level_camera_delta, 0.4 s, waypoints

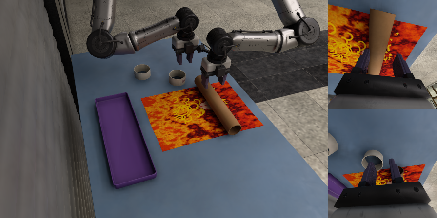R 84 617 966, 0 100 0, 95 0 32, 34. L 189 633 831, 0 100 0, 95 0 31, 59. Camera 706, 0 68 73, 100 0 0

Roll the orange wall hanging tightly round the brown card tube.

R647518443500500500500 L622507392500500500475
